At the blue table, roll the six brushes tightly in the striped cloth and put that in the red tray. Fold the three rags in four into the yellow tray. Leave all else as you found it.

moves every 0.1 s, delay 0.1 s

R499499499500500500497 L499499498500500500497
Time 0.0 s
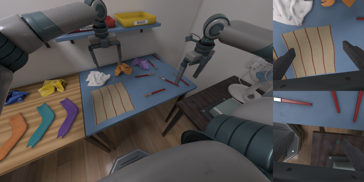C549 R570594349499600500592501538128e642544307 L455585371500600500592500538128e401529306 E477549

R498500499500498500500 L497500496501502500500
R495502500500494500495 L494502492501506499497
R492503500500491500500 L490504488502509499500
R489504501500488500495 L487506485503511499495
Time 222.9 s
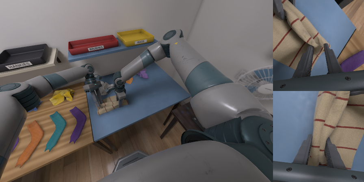C549 R461661348485599492452500588033e541547361 L428650340521584450477455414034e384571297 E477549

L502492496513492507503e476482486
L503491497513491506500e477481485
L503491496514490505503
L504490496515489505500
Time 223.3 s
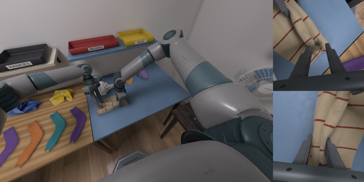C549 R461661348485599492452500588033e541547361 L429648339518593467490469406040e374564292 E477549

L505490495516489505503
L506489496516488504500
L506490496516488504503
L506490496515488503500
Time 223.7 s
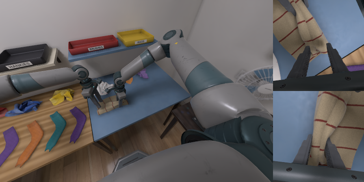C549 R461661348485599492452500588033e541547361 L431644338515598489506488401046e365558285 E477549

L505491496514489503500
L504493496511491502500
L504494497509493502500
L503496498
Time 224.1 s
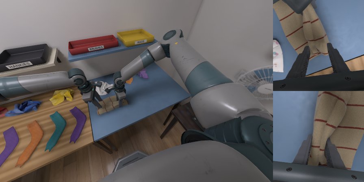C549 R461661348485599492452500588033e541547361 L432642337511599508519505402046e360555280 E477549

L501497499502498501500
hold
hold
hold
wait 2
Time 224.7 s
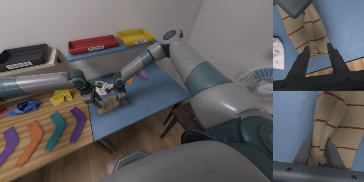C549 R461661348485599492452500588033e541547361 L432641336510599511521509403046e360554280 E477549

L501500499
hold
L501500500
hold
hold
L501499499
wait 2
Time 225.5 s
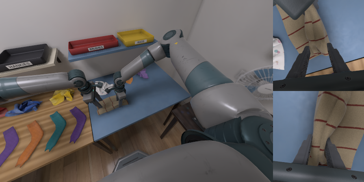C549 R461661348485599492452500588033e541547361 L433641337510599511521508403046e360554280 E477549

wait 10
R501499499497500498504 L505499497504497500503e500497500
R501498499494500497500 L511500496508493501505e501501501
R501496498491500495500 L516501493511489502500e504503504
R501495498489500494500 L519502492513487503503
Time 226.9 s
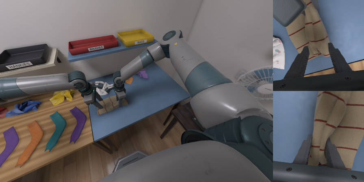C549 R461661348487598489452504588032e540548361 L434641336509598515525513404051e360554280 E477549

R501495498487500493500 L520501492515487504500
R501495498486500493500 L519501493516488504500
R501496498486500493500 L516501494515490504500
R501495498487500493500 L512502495514492503503
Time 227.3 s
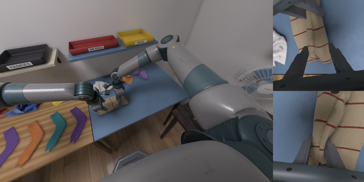C549 R461660348495596474453521586032e538553361 L441642334501594533538531413054e363558283 E477549

R500496497487500493500 L507502496513495504500
R501496498487500492500 L504503497513498505500
R500496497486500492504 L502504498512500506500
R501496498486500492500 L501506498512500506500
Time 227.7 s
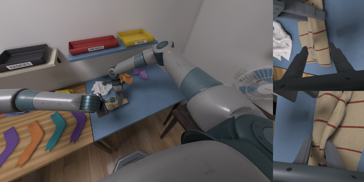C549 R461659347503591458456539581032e533559360 L444643333493587549543547423057e367564287 E477549

R501496498486500492500e472521492 L501506499512500506500
R501496498486500492500e471521490 L500507499511500507503
R501496497487500493500e471522490 L500507499510500506500
R501496497488500494500e473521489 L501506499509500506500
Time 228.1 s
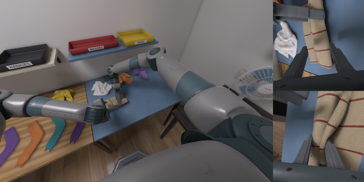C549 R462658347512581442461558572031e524566357 L444646332487578561538561430060e371571289 E477549

R501497498491500495500 L501505499508500505500
R500497499493500496500 L501503499506500504500
R501498499496500497500 L501501499504500502500
R501498499 L500500499
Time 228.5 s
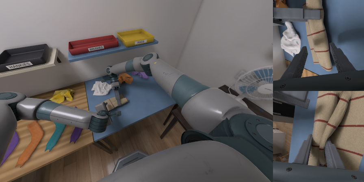C549 R462657347517571432465569564031e517572354 L444648332483571569534570437060e375576290 E477549

hold
hold
hold
hold
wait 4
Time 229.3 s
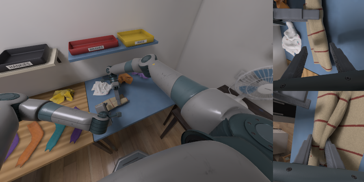C549 R462657347518570431467570563031e515573353 L444648332482569570534571438060e376577291 E477549

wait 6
L499503501e498497500
L497506504
L496510507
L496511508
L496512508
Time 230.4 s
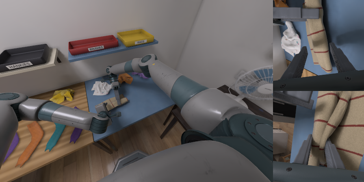C549 R462657347518570431467570563031e515573353 L443650334482569570534571438060e375577290 E477549

L496510507500500500496
L496508506
L497505505500500500491
L498503504
